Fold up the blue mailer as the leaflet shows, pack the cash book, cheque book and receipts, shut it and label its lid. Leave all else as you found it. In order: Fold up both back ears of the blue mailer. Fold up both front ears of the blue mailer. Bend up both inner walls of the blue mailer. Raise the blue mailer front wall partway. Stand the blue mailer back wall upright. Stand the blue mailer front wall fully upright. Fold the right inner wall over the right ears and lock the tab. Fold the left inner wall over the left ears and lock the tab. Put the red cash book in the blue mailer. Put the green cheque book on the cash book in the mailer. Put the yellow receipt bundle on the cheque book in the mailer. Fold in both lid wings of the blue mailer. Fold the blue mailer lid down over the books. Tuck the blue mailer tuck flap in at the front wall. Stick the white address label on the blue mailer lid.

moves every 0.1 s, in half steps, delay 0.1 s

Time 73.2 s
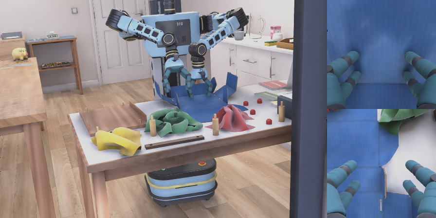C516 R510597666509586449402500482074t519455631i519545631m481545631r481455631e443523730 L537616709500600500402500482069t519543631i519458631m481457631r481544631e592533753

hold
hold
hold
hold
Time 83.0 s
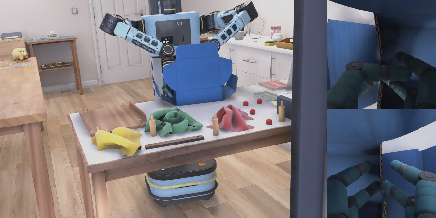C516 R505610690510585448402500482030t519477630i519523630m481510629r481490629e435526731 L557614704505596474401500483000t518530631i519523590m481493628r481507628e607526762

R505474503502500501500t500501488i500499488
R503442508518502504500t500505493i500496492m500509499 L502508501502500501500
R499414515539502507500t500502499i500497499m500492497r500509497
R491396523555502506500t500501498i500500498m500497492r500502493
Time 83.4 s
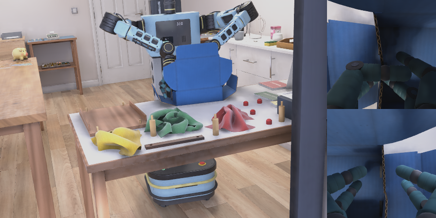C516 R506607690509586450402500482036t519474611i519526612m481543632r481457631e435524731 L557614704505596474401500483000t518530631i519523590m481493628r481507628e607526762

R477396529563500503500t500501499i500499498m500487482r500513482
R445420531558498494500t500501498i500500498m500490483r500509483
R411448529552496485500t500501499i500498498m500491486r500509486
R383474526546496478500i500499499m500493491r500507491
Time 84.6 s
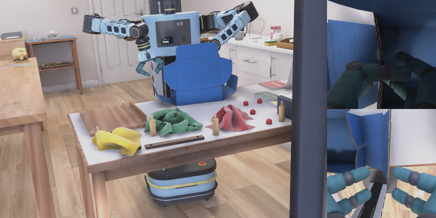C516 R482588700521598503404521484029t519477609i519522608m481523609r481477609e410526743 L557614704505596474401500483000t518530631i519523590m481493628r481507628e607526762

R501506498498500508500t500502499i500498499m500497499r500502499
R501514498498500514500t500506497i500491496m500491495r500509496
R501536498498500514500t500502499i500496499m500496498r500504499e522496486
R501554498t500507497i500490495m500490495r500510495
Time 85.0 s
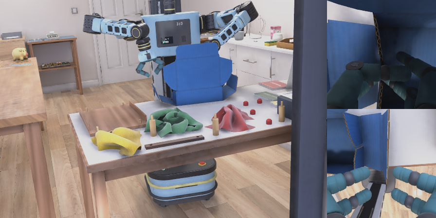C516 R482589699518598503403518484025t519479608i519520608m481520608r481479608e411525742 L557614704505596474401500483000t518530631i519523590m481493628r481507628e607526762

R503554499t500499502i500502502m500503502r500498502
R500546500
R500552500
R502566501i500503502
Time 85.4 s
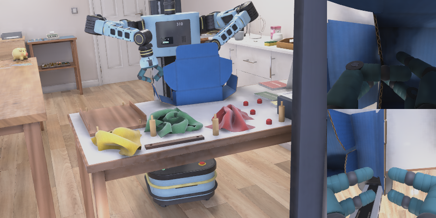C516 R482597699514599503402514483020t519481608i519517607m481518607r481482607e413527740 L557614704505596474401500483000t518530631i519523590m481493628r481507628e607526762

R504578502500500496500m500501501
R508582502502500492500
R515576505500500491500
R522568506501500494500
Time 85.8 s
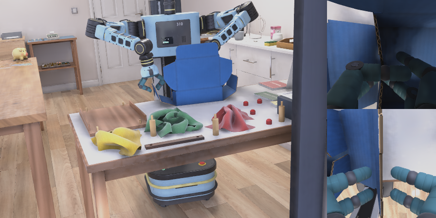C516 R482609699515599503403516484023t519480609i519520609m481520609r481480609e414531739 L557614704505596474401500483000t518530631i519523590m481493628r481507628e607526762

R522554506e520518485
R519540502500500500500
R518524504
R518508504499500502500
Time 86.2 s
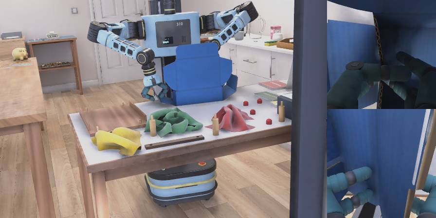C516 R486618700518598504403518484024t519480609i519520609m481520609r481480609e417535737 L557614704505596474401500483000t518530631i519523590m481493628r481507628e607526762

R518490504498500504500
R516476503
R519462502497500505500
R522454504499500506500
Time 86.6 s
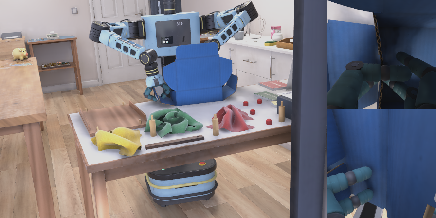C516 R488618700516599503403517483024t519480609i519520609m481520609r481480609e419535735 L557614704505596474401500483000t518530631i519523590m481493628r481507628e607526762

R531452506498500508500
R537452506499500511500
R547456509497500516500
R553460510497500521500
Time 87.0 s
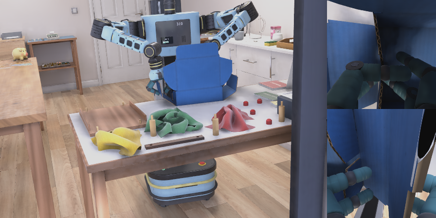C516 R492611701512599502402513483024t519480609i519520609m481521609r481480609e422531734 L557614704505596474401500483000t518530631i519523590m481493628r481507628e607526762

R557468510495500524500m500499500
R553476510495500524500i500499499
R516478503e538480494
R473480496499500506500i500498499m500498499e488484507
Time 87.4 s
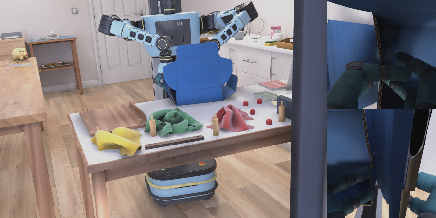C516 R500605702500600500401500483025t519480609i519521610m481521610r481480609e434527731 L557614704505596474401500483000t518530631i519523590m481493628r481507628e607526762

R438478490501500498500e447486519
R428470488501500494500i500498499m500498499
R438440490501500494500
R457406493i500500499m500499500
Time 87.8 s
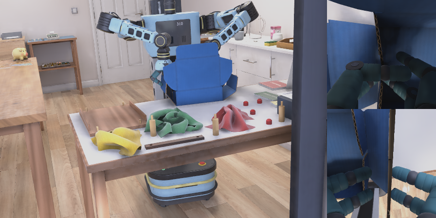C516 R494601701498600500401498483024t519480609i519520609m481520609r481480609e429524733 L557614704505596474401500483000t518530631i519523590m481493628r481507628e607526762

R475378497i500501500m500501500
R487372498m500501500
R496404500502500501500
R500446500
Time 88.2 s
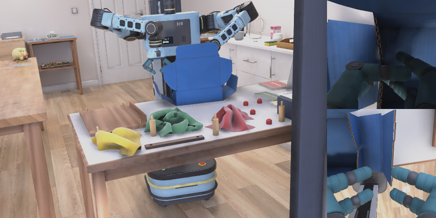C516 R488584700501600499401500483024t519480609i519520609m481520609r481480609e422519738 L557614704505596474401500483000t518530631i519523590m481493628r481507628e607526762

hold
R500494500
hold
hold
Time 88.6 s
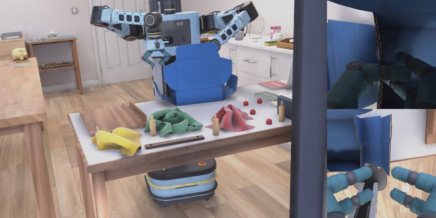C516 R488578700500600500401500483024t519480609i519520609m481520609r481480609e422517738 L557614704505596474401500483000t518530631i519523590m481493628r481507628e607526762

hold
R471544495505500476500t500494501i500505501m500505501r500494501 L502504501
R439586489509500453500t500486508i500513508m500513508r500486508e401568539 L502500501
R409608486510500443500
R402604487508500446500t500492505i500509506 L499500502
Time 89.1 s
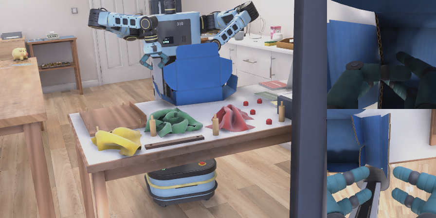C516 R485583699511599502402511483034t519474612i519525611m481525611r481475611e415521741 L557613704504596474401500483000t518530631i519522590m481493628r481507628e607526762

R429596491505500456500m500504502
R466588497506502463500 Li500498503
R513560504506502463500 Li500499500
R550530511506502459500 Li500499499
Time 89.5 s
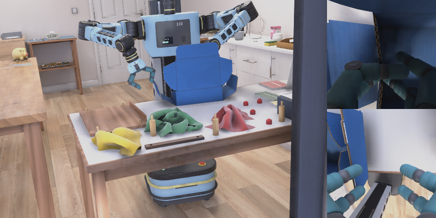C516 R473600697538592507409538484051t519466617i519533617m481533617r481467617e401534749 L557613704505597474401500483000t518530631i519521593m481493628r481507628e607526762

R574514513505500456500 Li500499499
R583510515506500454500 Li500499499
R587510517506500454500 Li500499499
R587510517507500457500e517532484
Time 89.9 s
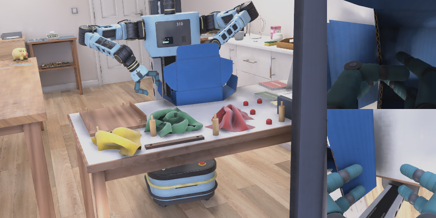C516 R481604699556582510419557486051t519466617i519533617m481533617r481467617e401540749 L557613704504597475401500483000t518530631i519521591m481493628r481507628e607526762

R585510516506500465500e524528478
R581508516505500476500
R571502514502502490500
R560496513499500502500
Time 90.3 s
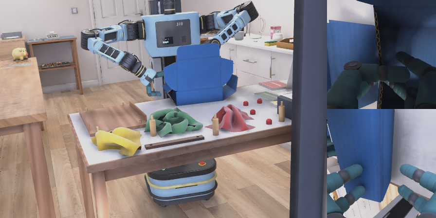C516 R496605701574566513435575489051t519467617i519533617m481533617r481467617e405544745 L557613704504597475401500483000t518530631i519521589m481493628r481507628e607526762

R552494512497500516500
R544494510495500524500
R531496506496500522500
R518496504
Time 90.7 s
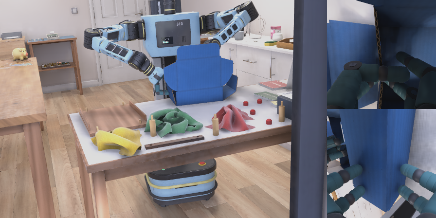C516 R505605703570570512431571488051t519467617i519533617m481533617r481467617e410542741 L557613704504597475401500483000t518530631i519521589m481493628r481507628e607526762

hold
hold
hold
hold
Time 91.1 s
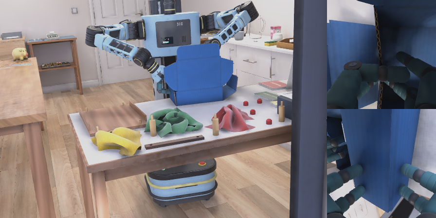C516 R507605703566574512427567488051t519466617i519534617m481534617r481466617e412540739 L557613704504597475401500483000t518530631i519521588m481493628r481507628e607526762

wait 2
R501498503
hold
R503498504
hold
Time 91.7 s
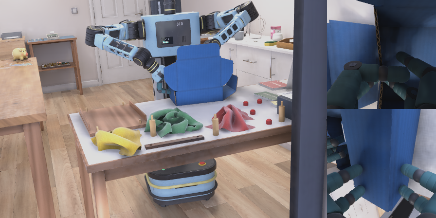C516 R507604703566574512427567487052t519466617i519534617m481534617r481466617e412540739 L557613704504597475401500483000t518530631i519521588m481493628r481507628e607526762

Ri500499499m500499499
hold
hold
R504502497493504510500r500510492 L502504501
R508506493485508522500m500501500 L502506501
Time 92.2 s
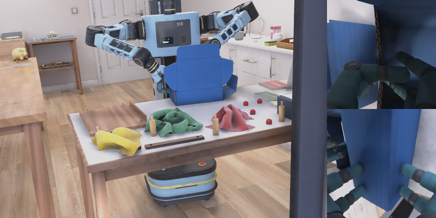C516 R508604704566574512427567487051t519466617i519533616m481533616r481467616e412540739 L557613704504597475401500483000t518530631i519521588m481493628r481507628e607526762

R509510486479512530500t500503499i500495499m500495499r500504500
R509512480474516532500t500505499i500494499m500493499r500501503e544436481
R508514475467516531500t500506497i500493497m500492497r500501502e548436483 L502506501
R508514473463516531500t500504498e551450482 Li500499502
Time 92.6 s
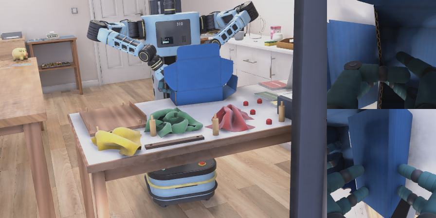C516 R508606701554584498416553486043t519470616i519529615m481530616r481473614e416533737 L557613704504597475401500483000t518530631i519521588m481493628r481507628e607526762

R507516470460516532500e552460483 Li500499501
R507516470459514534500e556476480 Li500499500
R507516468457512535500e559484479 Li500499499
R504516469456510537500 Li500499499
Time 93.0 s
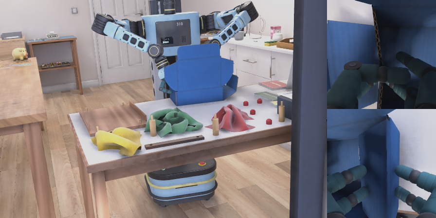C516 R509609696536590476407533484037t519473614i519526613m481527614r481473613e424526734 L557613704504597475401500483000t518530631i519520586m481493628r481507628e607526762

R502518468454508536500t500501499i500498499m500497498r500503499e570500478
R501520470454508536500t500502498r500503498e561518478
R502520472459506531500i500498498m500497498r500503498e556526480
R502520477465504523500t500502498i500498498m500497498r500503498
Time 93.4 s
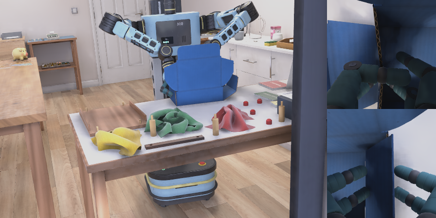C516 R509612690516587453402509483034t519474613i519524612m481525612r481475612e434525731 L557614704504597475401500483000t518530631i519520584m481493628r481507628e607526762

R501514485475500515500
Rt500501498i500499498m500498498r500502498
Rt500503496i500497496m500497496r500504496
Rt500504496i500496496m500496496r500505496
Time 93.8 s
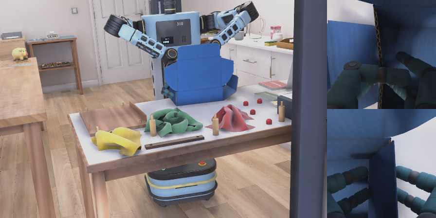C516 R509614687509581442401499483031t519476610i519523610m481522610r481477610e440528729 L557614704504597475401500483000t518530631i519520584m481493628r481507628e607526762

R500500500t500501499i500500499m500500499r500501499
Rt500500501r500501500
Ri500501501m500501501r500501501
R498500499497500501500t500504501r500500501 L501504503502500501500i500499500
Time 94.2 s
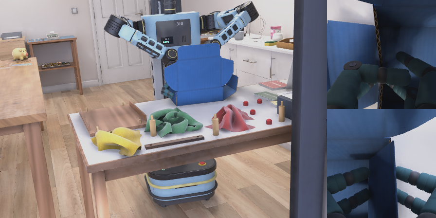C516 R509614687509581442401499483028t519478609i519522609m481522609r481477609e440528729 L557614704504597475401500483000t518530631i519520584m481493628r481507628e607526762

R495504496495500502500t500505500 L499506502508500502500i500499499
R495506493492500503500t500505500 L500508500510500502500i500499499
R492508494t500505500
R489506495t500505500 L501506503504500500500
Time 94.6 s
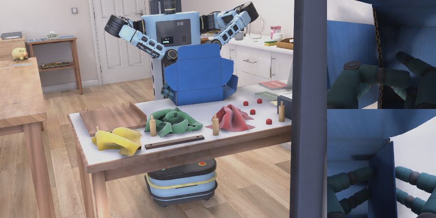C516 R509614687508580440401497483024t519482609i519522609m481522609r481476609e441529729 L557614704504597478401500483000t518530631i519519581m481493628r481507628e607527761

R488504497499500497500t500505500r500500499 Li500499502
R489500499501500494500t500500499i500499500m500499500r500501500
R489496504502500492500t500505496i500490495m500490495r500510495 L499506502
R490494506502500490500t500511491i500482488m500482488r500519489
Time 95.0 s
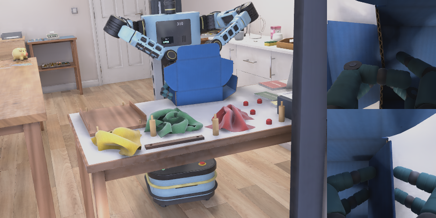C516 R508615686509579439402498483020t519486610i519522609m481522609r481475609e440529729 L558614704503598479401500483000t518530631i519519581m481493628r481507628e607527761

R493494505502500487500t500514488i500479482m500479482r500523482
R496492505502500487500t500511491i500483486m500482485r500518486
R498492504502500487500t500509493r500513491
R501494503501498489500i500485488r500510494
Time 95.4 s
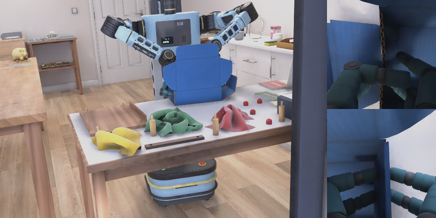C516 R506614687513579441401504484008t519491606i519515606m481516607r481486604e436529730 L557614704504598479401500483000t518530631i519519581m481493628r481507628e607527761

hold
hold
hold
Li500499508
